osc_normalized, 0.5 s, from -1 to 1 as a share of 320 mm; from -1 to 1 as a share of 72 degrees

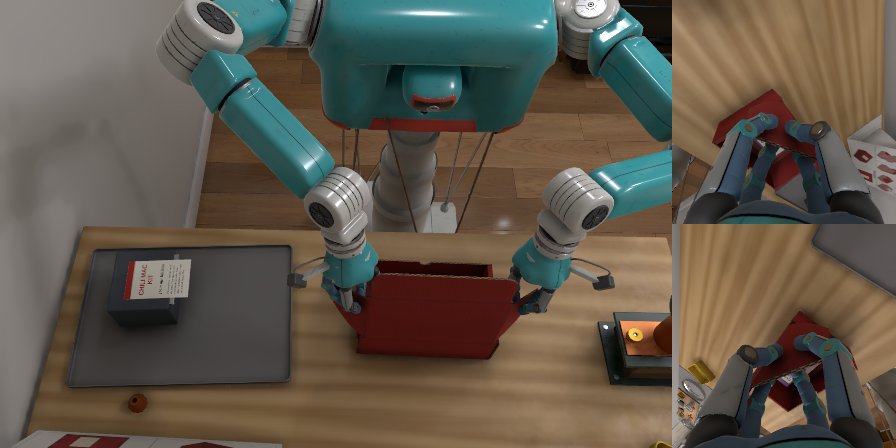R 549 -131 1007, 27 16 -95, -94 24 -23, 10, tips 0 -11 123, 24 0 124, 0 12 123, -12 0 123. L 544 126 1009, 29 -15 -94, 93 30 24, 9, tips 0 11 123, 18 0 126, 0 -12 124, -12 0 124. Base. Camera 944 -151 1899, -51 -2 -86, -3 100 0

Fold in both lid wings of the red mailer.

[-0.063, 0.055, -0.018, 0.040, -0.125, -0.494, 1.00, 0.000, 0.009, -0.006, -0.006, 0.000, -0.006, 0.000, -0.021, -0.007, 0.017, 0.000, -0.008, -0.059, -0.065, -0.024, -0.043, -0.122, 0.483, 1.00, 0.000, -0.024, -0.013, -0.033, 0.000, -0.016, 0.000, 0.034, -0.017, 0.030, 0.000, -0.016, 0.000, 0.000, 0.000]
